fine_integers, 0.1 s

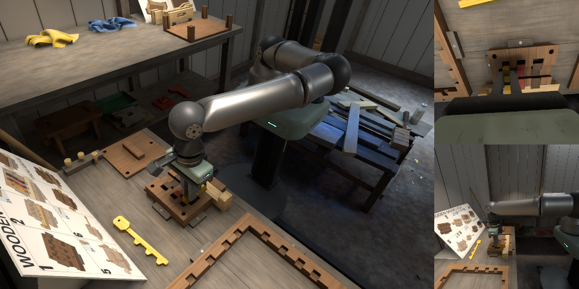R 602 171 61, -1 0 -100, 0 -100 0, 13. Base. Camera 911 508 622, -58 -49 -66, -68 73 6
60208,17138,6109,-31398,-40,151,1286,0,0,0

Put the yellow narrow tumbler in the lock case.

60206,17139,5509,-31397,-41,134,0,2,24,0
